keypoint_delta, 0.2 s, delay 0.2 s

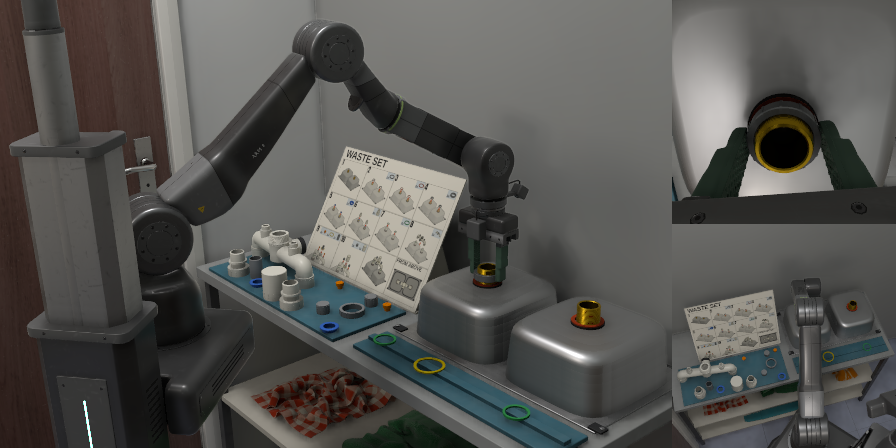R 265 647 1554, 0 100 0, 65 0 -76, 53. Base. Camera 781, -2 33 95, 100 5 0

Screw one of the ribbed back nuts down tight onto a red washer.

R499501500496500510504500490
